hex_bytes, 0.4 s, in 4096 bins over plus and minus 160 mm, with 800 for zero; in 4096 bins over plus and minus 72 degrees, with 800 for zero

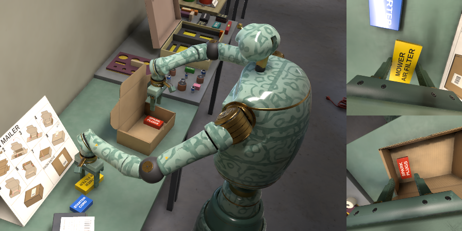R 46 1194 1619, 1 100 1, -44 1 -90, 52. L -200 1295 1210, 0 100 -1, -84 1 55, 62. Base. Camera 2115, 7 61 79, 99 -11 0

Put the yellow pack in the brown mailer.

8008008008008008008757FF8037F98008008007DB800800800
